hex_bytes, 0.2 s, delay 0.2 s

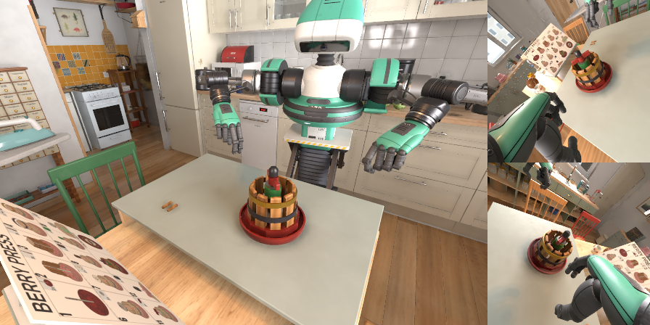R -43 290 694, -1 100 0, 34 0 -94, 60, tips 15 9 125, 24 84 125, 6 84 125, -9 40 66, -21 39 60. L 344 296 510, 0 100 0, 94 0 34, 31, tips 16 -16 107, 16 -79 108, 6 -44 74, -10 -40 66, -22 -39 60. Base. Camera 595, -1 45 89, 100 3 0

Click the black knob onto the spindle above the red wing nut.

done
